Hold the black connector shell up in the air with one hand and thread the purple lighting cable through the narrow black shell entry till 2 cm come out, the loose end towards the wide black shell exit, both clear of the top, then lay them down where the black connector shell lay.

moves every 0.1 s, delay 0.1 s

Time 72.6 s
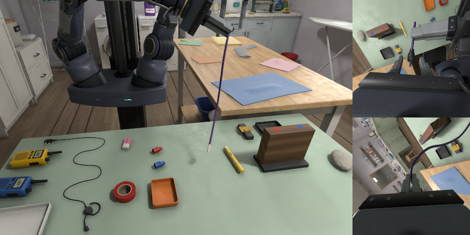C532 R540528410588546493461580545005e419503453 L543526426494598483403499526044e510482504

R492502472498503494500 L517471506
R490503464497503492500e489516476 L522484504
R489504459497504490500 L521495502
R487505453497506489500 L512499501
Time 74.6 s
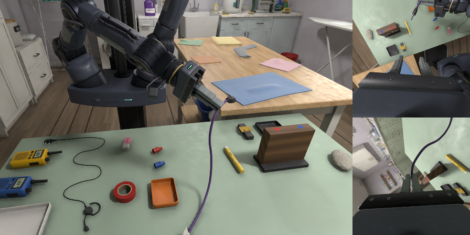C532 R531569374578548459478581554005e426518444 L554515428494598483403499526044e515484499

R493535539509498516500
R488535538509496515500
R484535537508493515500
R479533535507490514500
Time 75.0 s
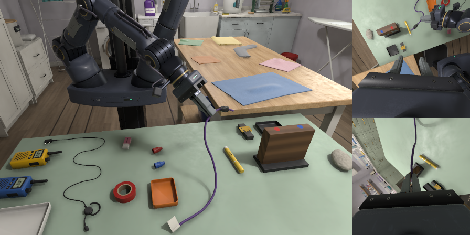C532 R528584390565569468460566563005e433514454 L554515428494598483403499526044e515484498

R475533535506488514500
R472533532505488514500
R473533528505488514500
R475533521504490514500
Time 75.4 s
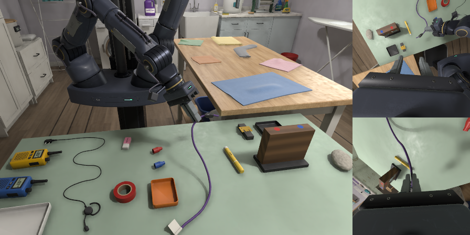C532 R518598403553583484438551560005e432513455 L554515428494598483403499526044e515484498

R480532512502493512500
R487528502501498510500
R495524491500502508500
R502520480499505506500
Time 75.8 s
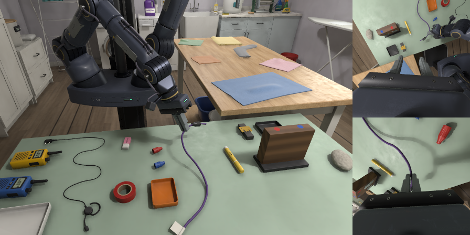C532 R510612408538592492425536555005e435516454 L554515428494598483403499526044e515484498

R505519474499507505500
R506517473499508504500
R505516477498507503500
R505514483497505502500
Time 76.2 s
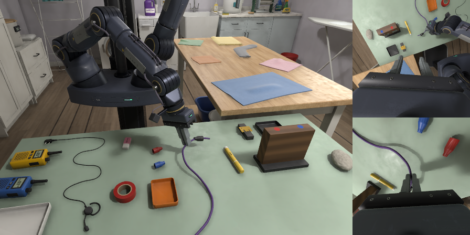C532 R512621399529595488427530561005e442530452 L554515428494598483403499526044e515484498

R504513489497504502500
R501511494498502502500
R500508497498501501500
hold
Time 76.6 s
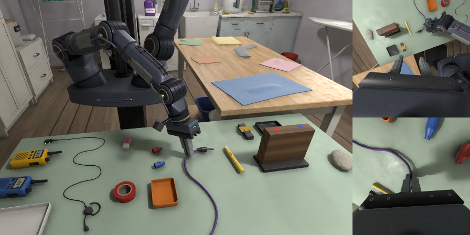C532 R514627393525595484429529564005e446539451 L554515428494598483403499526044e515484499

hold
hold
hold
hold
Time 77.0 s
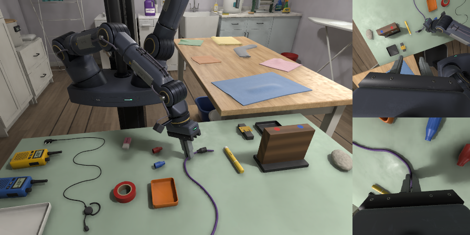C532 R514628393525595483430530565005e446540451 L554515428494598483403499526044e515484499

R499498501500500500510
R499498501500500500515
hold
hold
